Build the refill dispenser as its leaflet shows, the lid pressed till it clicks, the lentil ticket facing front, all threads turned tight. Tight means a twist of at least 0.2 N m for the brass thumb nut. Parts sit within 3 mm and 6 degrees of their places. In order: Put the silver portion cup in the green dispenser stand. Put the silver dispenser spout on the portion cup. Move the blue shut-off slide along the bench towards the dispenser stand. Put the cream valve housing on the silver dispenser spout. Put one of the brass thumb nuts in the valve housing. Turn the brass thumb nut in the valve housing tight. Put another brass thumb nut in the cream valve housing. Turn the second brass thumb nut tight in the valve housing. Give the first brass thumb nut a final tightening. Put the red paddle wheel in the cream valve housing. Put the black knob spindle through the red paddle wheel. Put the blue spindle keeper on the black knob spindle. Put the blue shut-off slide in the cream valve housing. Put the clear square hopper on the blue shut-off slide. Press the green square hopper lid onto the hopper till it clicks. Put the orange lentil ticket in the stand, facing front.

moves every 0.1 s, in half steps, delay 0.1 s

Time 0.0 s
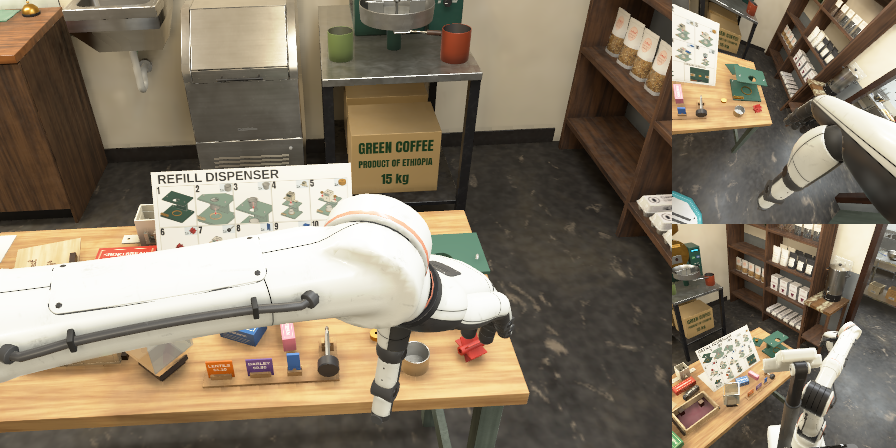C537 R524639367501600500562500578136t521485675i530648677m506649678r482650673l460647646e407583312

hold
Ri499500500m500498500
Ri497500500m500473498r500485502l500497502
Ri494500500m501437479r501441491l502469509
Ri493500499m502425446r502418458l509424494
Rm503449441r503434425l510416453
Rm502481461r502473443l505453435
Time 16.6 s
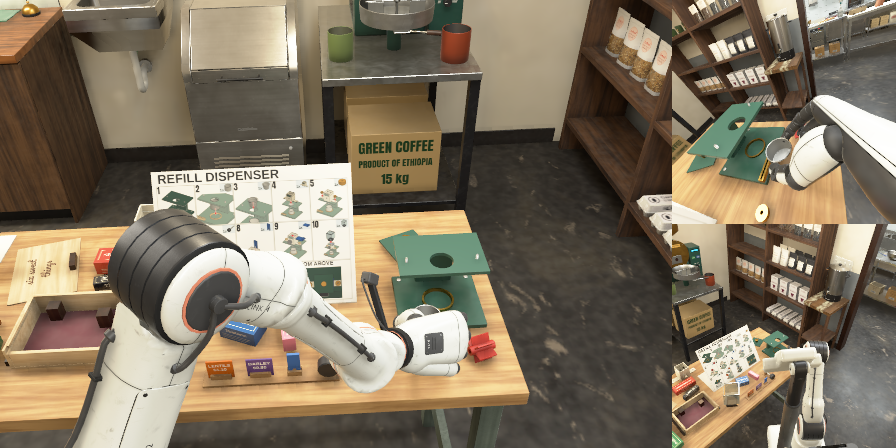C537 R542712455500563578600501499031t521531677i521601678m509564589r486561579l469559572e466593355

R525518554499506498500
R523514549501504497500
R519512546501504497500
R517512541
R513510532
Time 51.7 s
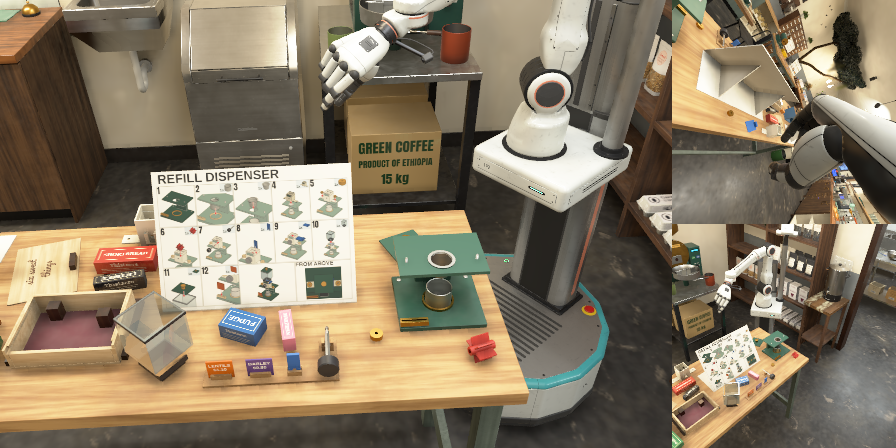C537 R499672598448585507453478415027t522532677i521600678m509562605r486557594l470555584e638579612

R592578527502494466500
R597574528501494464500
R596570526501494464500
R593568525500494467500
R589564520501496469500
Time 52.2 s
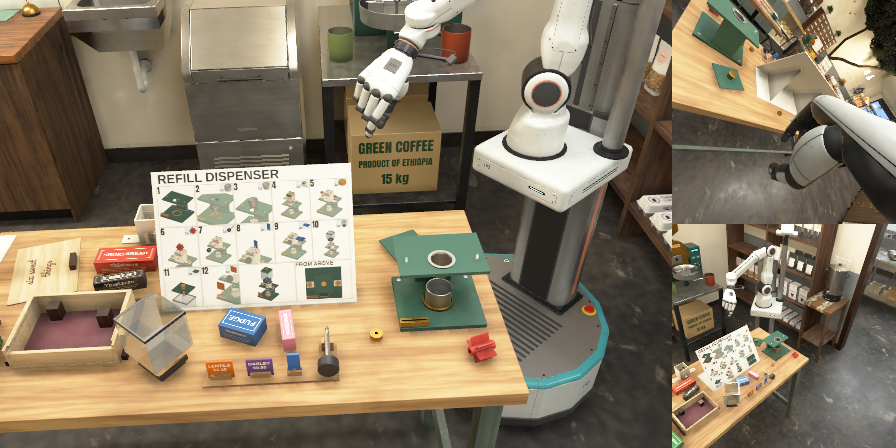C537 R527693605474597504454492411027t522532677i521600678m509562605r486557594l470555584e638579611

R577556519501496473500
R556546516500498480500
R536536512500498487500
R516518506
R505506502
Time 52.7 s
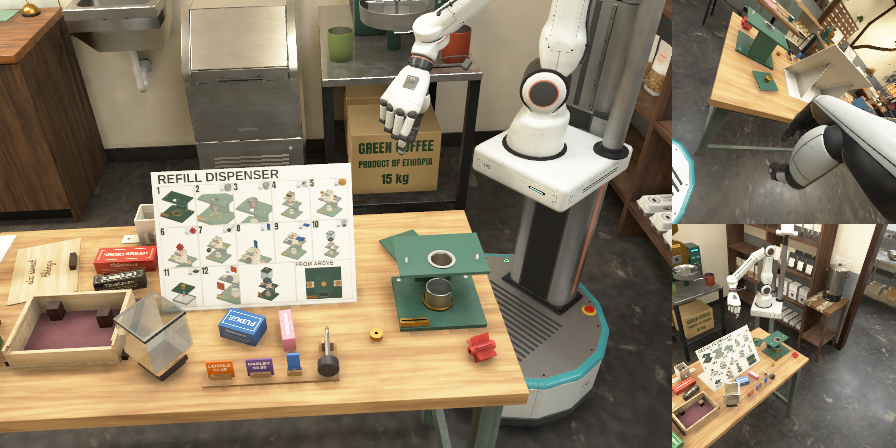C537 R544706610491600503456499410027t522532677i521600678m509562605r486557594l470555584e635579611

hold
hold
hold
hold
R497500499
hold
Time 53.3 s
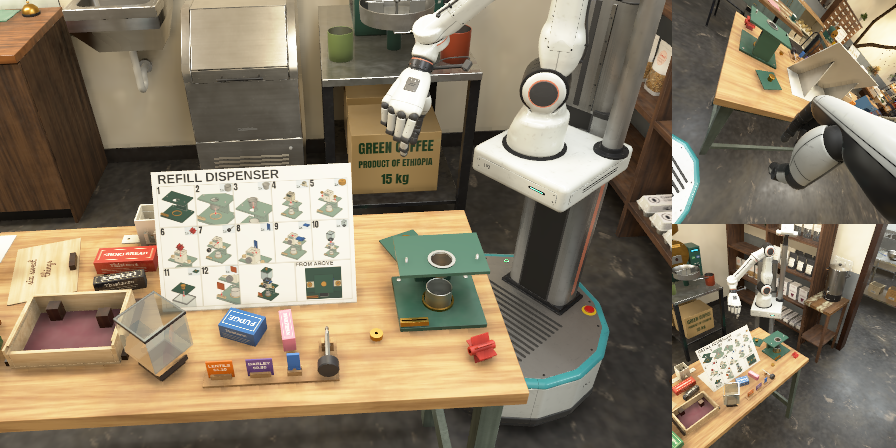C537 R544706610492600504456500410027t522532677i521600678m509562605r486557594l470555584e635579612

hold
hold
B500499501
B500495506
B501489515
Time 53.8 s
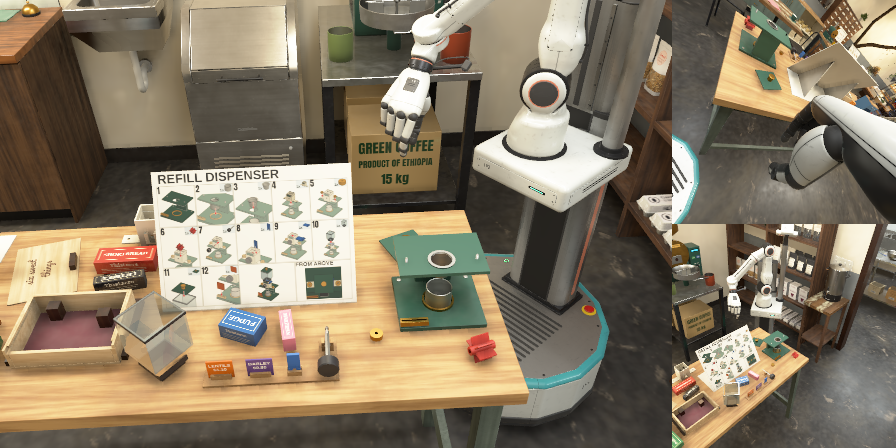C537 R543706609492600504457500410027t522532677i521600678m509562605r486557594l470555584e634579612

R498500501 B501481525
B502473535
B503466544
B504459553
B504454560
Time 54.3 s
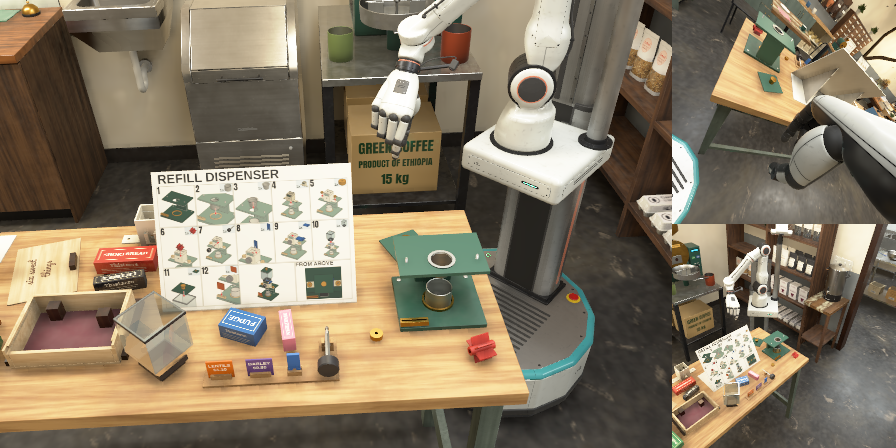C537 R536706607491600503468500405027t522532677i521600678m509562605r486557594l470555584e628579619

B505450566
B506446572
B507441577
B507439580
B507440579
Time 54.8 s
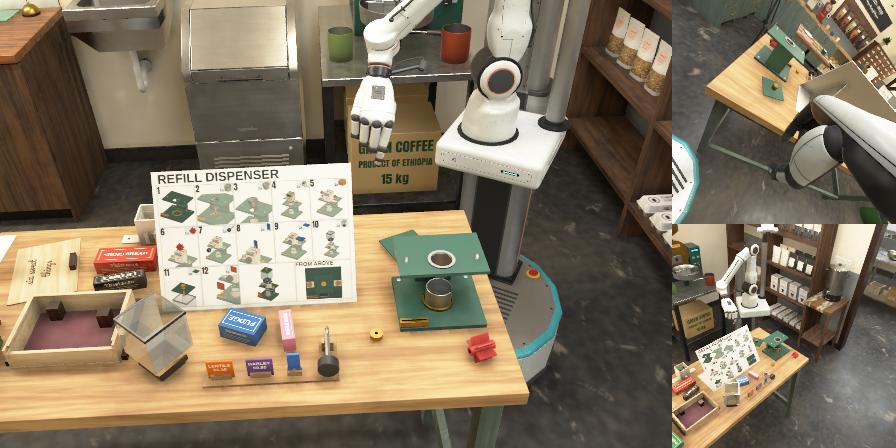C537 R520707597491600500497500400027t522532677i521600678m509562605r486557594l470555584e602579636

B508439581
B507441578
B507443576
B506445573
B505450566
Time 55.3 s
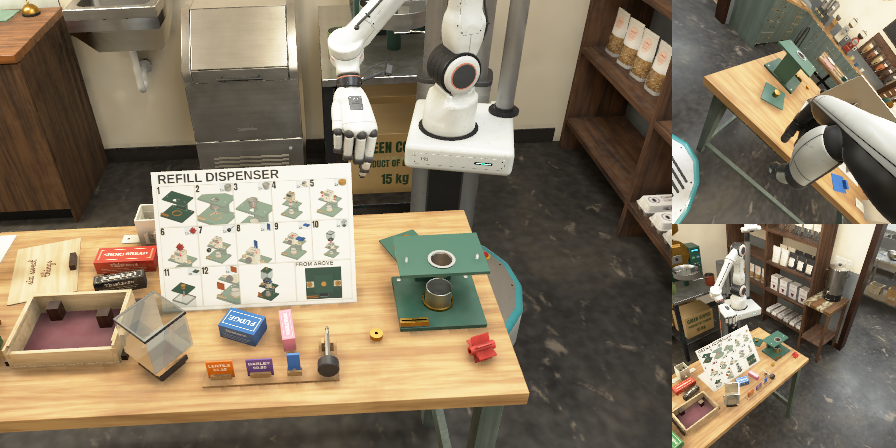C537 R508707583491600498526500404027t522532677i521600678m509562605r486557594l470555584e575579644

B504456558
B504461551
B503468543
B502475534
B501482524
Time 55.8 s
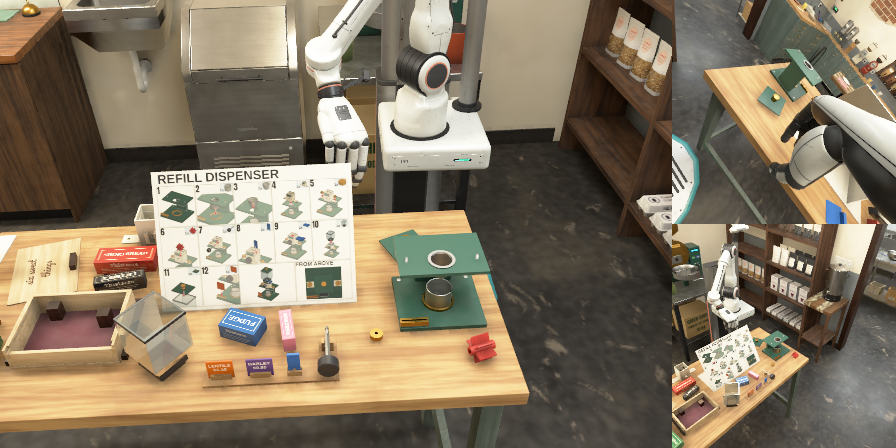C537 R502707572492600496543500410027t522532677i521600678m509562605r486557594l470555584e558579645

B500489514
B500494505
B501491500
B501480499
B501466500
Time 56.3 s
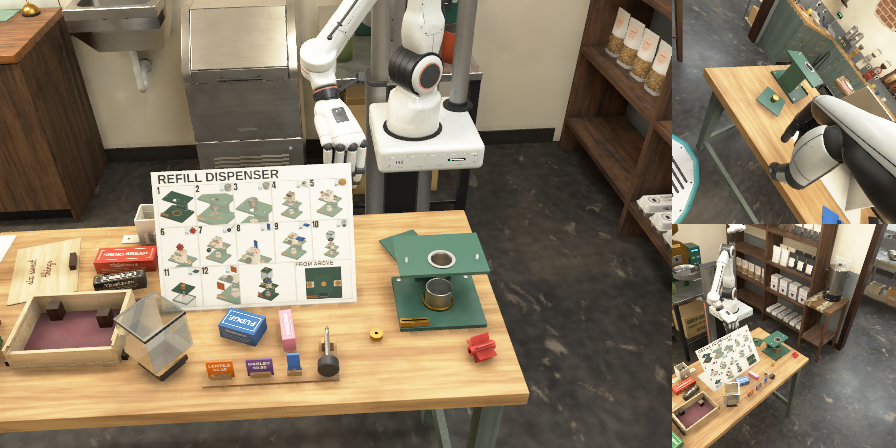C537 R499706570492600496546500411027t522532677i521600678m509562605r486557594l470555584e551579645

B501455500
B502446500
B502441500
B503437500
B503437500
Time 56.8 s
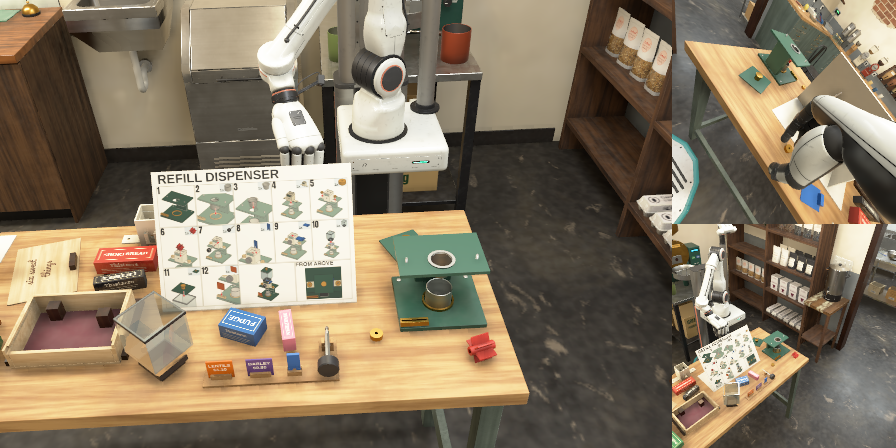C537 R469707568492600496546500411027t522532677i521600678m509562605r486557594l470555584e522579642

B502439500
B502442500
B502449500
B501458500
B501469500
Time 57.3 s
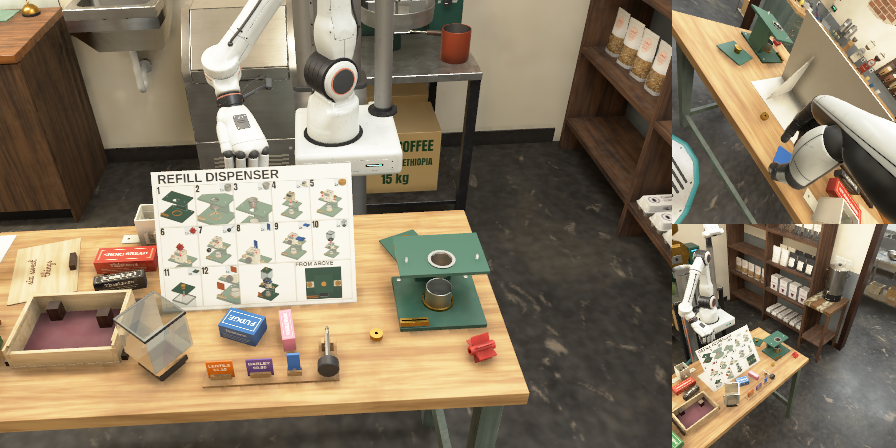C537 R439707565493600496546500411027t522532677i521600678m509562605r486557594l470555584e493579639

B501481500
hold
hold
hold
hold
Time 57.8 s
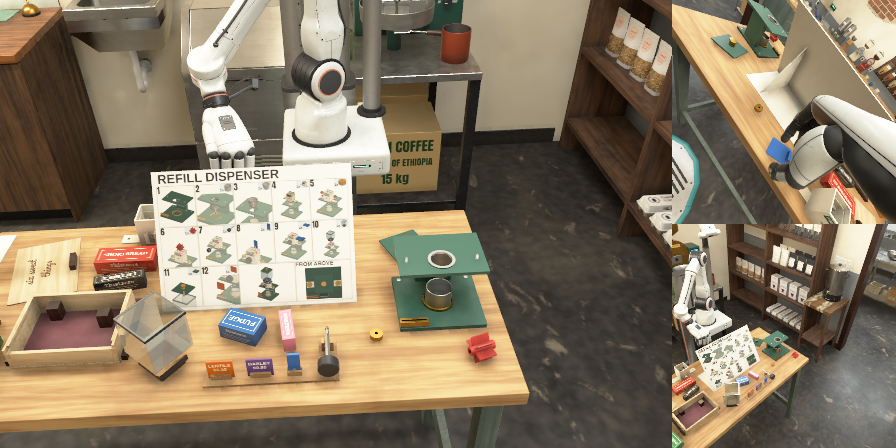C537 R435707565492600496546500411027t522532677i521600678m509562605r486557594l470555584e488579639

hold
hold
hold
R486504475
R472510449
R460520428
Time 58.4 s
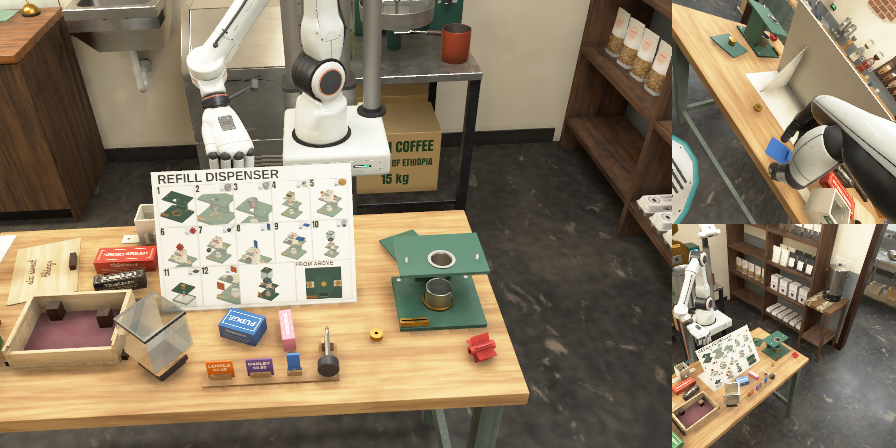C537 R433707561492600496546500411027t522532677i521600678m509562605r486557594l470555584e483579635

R456526419
R460532428
R468530446
R482524471
R491516486
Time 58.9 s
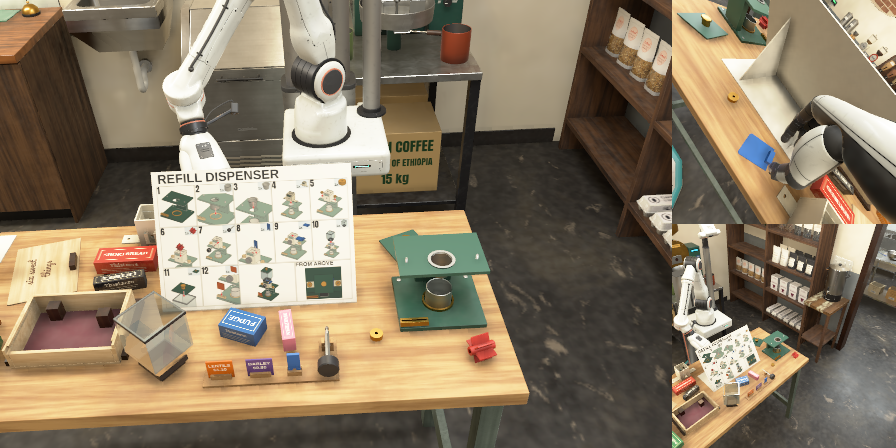C537 R423715543493600497546501411027t522532677i521600678m509562605r486557594l470555584e467582621

R497508495
hold
hold
hold
hold
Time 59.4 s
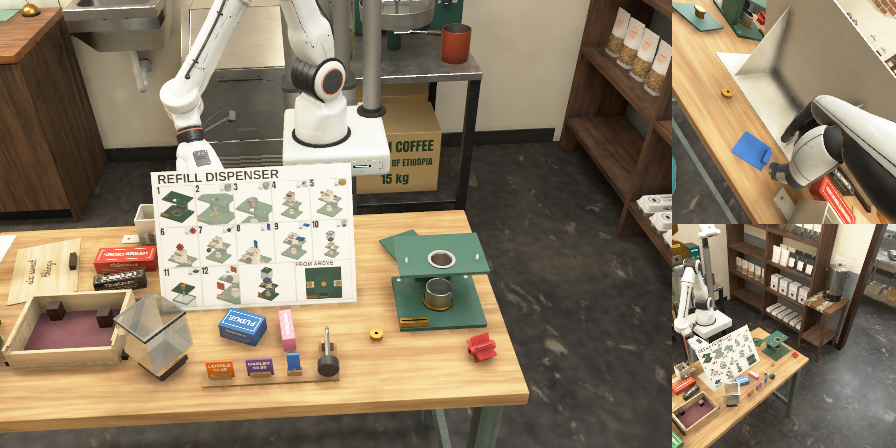C537 R423717542492600496546500411027t522532677i521600678m509562605r486557594l470555584e466582621

hold
R501498502
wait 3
R503518505500502500500
R503536507502504499500
R503544505502504499500
